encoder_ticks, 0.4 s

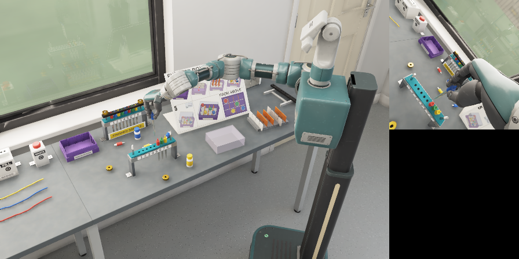R joints 88 7 -78 75 41 -97 80, 665 61 270, 10 -5 -99, 93 -35 11, 5, tips 14 35 124, 25 54 126, 6 56 125, -10 43 56, -21 40 52. Torso joints 700. Base. Camera 221 1261 1163, 18 -78 -61, -97 -23 1
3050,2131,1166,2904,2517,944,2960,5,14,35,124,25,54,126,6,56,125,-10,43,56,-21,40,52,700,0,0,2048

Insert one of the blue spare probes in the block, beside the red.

2993,2150,1154,2931,2475,987,3001,0,16,47,121,22,46,123,6,52,123,-10,43,56,-20,40,53,700,0,0,2048
